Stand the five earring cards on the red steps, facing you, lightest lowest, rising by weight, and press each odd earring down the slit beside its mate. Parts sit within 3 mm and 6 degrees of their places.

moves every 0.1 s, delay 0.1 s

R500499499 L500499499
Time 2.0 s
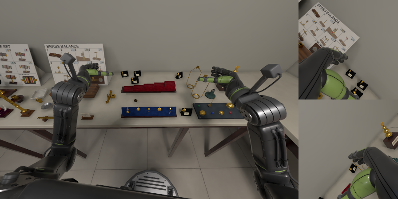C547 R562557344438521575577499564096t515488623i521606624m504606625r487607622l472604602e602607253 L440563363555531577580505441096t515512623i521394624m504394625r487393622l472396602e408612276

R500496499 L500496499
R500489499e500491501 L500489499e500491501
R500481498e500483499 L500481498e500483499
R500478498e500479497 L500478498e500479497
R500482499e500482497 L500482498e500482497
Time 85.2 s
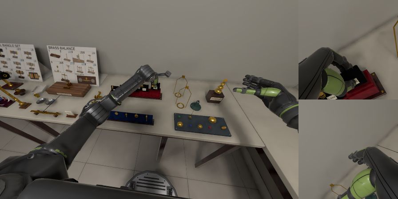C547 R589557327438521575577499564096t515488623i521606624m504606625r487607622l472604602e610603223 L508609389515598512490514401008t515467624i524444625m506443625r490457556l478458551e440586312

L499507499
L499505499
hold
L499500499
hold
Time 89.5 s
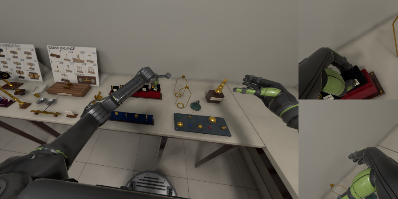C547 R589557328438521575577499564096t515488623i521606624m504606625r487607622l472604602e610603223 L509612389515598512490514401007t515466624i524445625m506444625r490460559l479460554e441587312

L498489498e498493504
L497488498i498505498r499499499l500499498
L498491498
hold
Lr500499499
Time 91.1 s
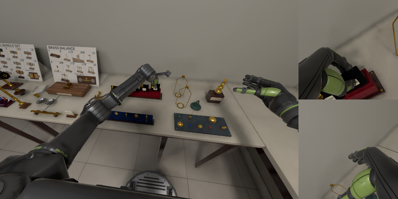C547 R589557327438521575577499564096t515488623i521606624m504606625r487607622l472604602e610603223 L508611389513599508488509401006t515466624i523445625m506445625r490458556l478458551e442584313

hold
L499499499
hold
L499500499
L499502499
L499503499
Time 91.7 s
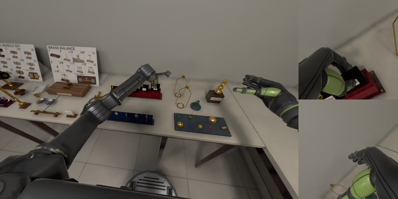C547 R589557327438521575577499564096t515488623i521606624m504606625r487607622l472604602e610603223 L508611390513599508488509401006t515466624i523445625m506445625r490458556l478458551e442584313

L499502499
L499502499
L499503499
L499503498
L499498499
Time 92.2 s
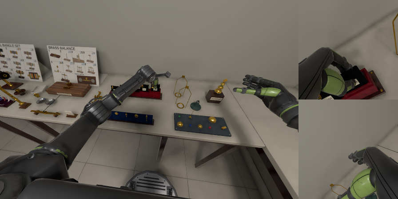C547 R589557327438521575577499564096t515488623i521606624m504606625r487607622l472604602e610603223 L508613390514599508488509401006t515466624i523445625m506445625r490458556l478458551e442584313

Lt501487496i500504499m500504498r500499500
L499498499
hold
hold
hold
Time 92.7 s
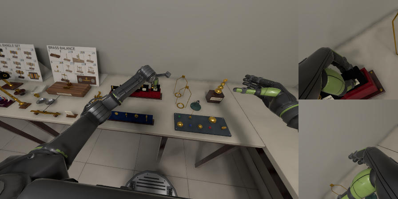C547 R589557327438521575577499564096t515488623i521606624m504606625r487607622l472604602e610603223 L508613389513599508488509401006t515466624i524445625m507444625r490457556l478458551e442585313

Lt500492498i499503499m500504499
Lt500498500i500501500m500501500
Lt500502500i500498500m500498500
Lt500503500i500496500m500496500
Lt500506500i501491500m500492500r500501501l500500501
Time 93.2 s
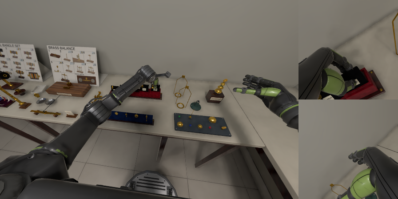C547 R589557327438521575577499564096t515488623i521606624m504606625r487607622l472604602e610603223 L508613389513599508488509401010t515468625i524444626m507443626r490457556l478458551e442585313

Lt500509500i500488500m500488500r500502503l500501504
Lt500506500m500491500r500501503l500501503
Li499495500r500501506l501502505
Lr500501505l500500503
Lr500500504l500500503
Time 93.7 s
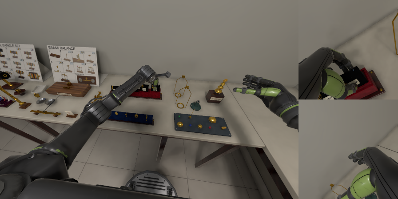C547 R589557327438521575577499564096t515488623i521606624m504606625r487607622l472604602e610603223 L508613389513599508488509401030t515475625i524431626m507431626r490459562l478460556e442584313

Lr500500502l500500502
Lr500500502
hold
Ll501500501
hold
L499496499
L499488500l500501501
L499479501
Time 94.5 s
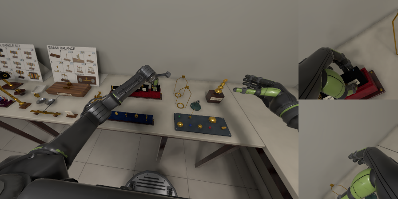C547 R589557327438521575577499564096t515488623i521606624m504606625r487607622l472604602e610603223 L508612389513599508488509401030t515476625i524431626m507431626r490459566l479460559e442584313

L497474502
L491475502501500500500
L476484500503500499500
L462493499505500499500
L456500498505501498500
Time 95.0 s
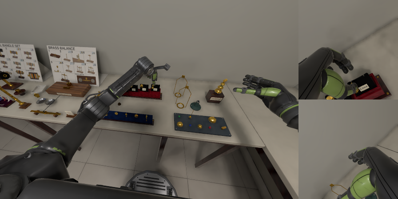C547 R589557327438521575577499564096t515488623i521606624m504606625r487607622l472604602e610603223 L504602391514599510488512401030t515476625i524431626m507431626r490459566l479461560e438581314

L460501498505501498500
L472504498504500499500
L484505498
L494503499
hold
